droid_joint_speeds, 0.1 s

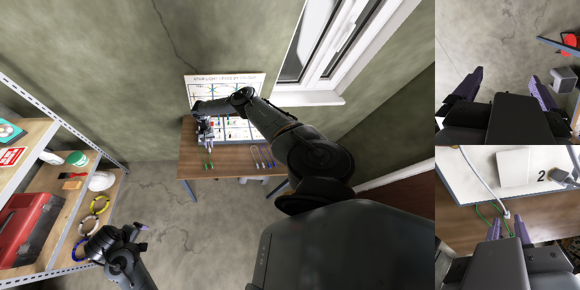R joints 66 55 -103 52 -65 17 152, 425 -528 859, -17 16 -97, -88 -47 7, 28. L joints 18 -5 -25 90 10 -108 15, 492 63 950, 0 0 -100, 0 -100 0, 94. Torso joints 549. Base. Head -69 57. Camera 185 -65 1668, 20 -51 -84, -93 -36 0

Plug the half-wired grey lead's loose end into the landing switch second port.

[-0.14, -0.16, 0.01, -0.13, 0.06, -0.14, 0.22, 0.70, -0.01, 0.00, 0.00, 0.01, 0.00, 0.00, 0.00, 0.00, 0.000, 0.000, 0.000, 0.00, 0.00, 0.00]
